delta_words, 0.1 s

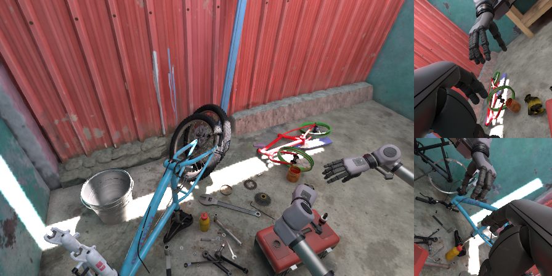R 588 781 664, -44 89 10, -88 -40 -27, 96, tips 15 -12 123, 26 105 124, 5 106 125, -16 106 122, -40 102 103. L 399 782 549, 10 90 43, -63 39 -67, 57, tips 15 -11 124, 24 -83 125, 5 -83 125, -11 -40 66, -27 -38 60. Base. Camera 1335, 1 64 77, 100 -1 0

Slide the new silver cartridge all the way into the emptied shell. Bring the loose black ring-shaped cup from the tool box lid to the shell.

R down 20t500500500i500500500r500500500 L down 19 open 1t501500500i500500500m500500500r500500501l500500501 B500500500
